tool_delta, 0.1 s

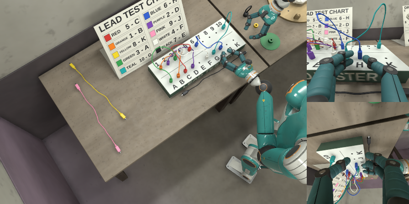R 446 1234 760, -46 86 -24, 46 0 -89, 35, tips 0 -27 145, 12 26 147, -12 25 146. L 338 1273 668, -62 9 78, 78 10 62, 21, tips 0 20 145, 12 -18 146, -12 -18 147. Base. Camera 1351, 0 95 32, 100 0 0

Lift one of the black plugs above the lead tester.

R500500500500500500501i500500500m500500500 L507490473495495506501t500500500i500501500m500499499
